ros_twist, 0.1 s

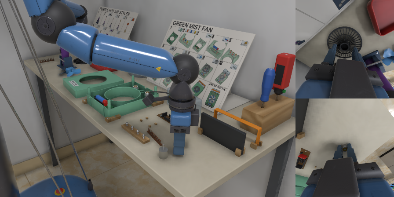R 405 -385 20, 0 0 -100, -51 -86 0, 19. L 341 591 44, 0 0 -100, -52 -86 0, 52. Base. Camera 85 -911 451, 36 83 -42, 92 -40 0

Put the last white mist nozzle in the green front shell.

right_twist: {linear: {x: 0.000, y: 0.000, z: 0.041}, angular: {x: 0.00, y: 0.00, z: 0.00}}
right_gripper: {position: 0.010}
left_twist: {linear: {x: 0.011, y: -0.004, z: -0.003}, angular: {x: 0.00, y: 0.00, z: 0.00}}
left_gripper: {position: 0.052}
cmd_vel: {linear: {x: 0.000, y: 0.000}, angular: {z: 0.00}}
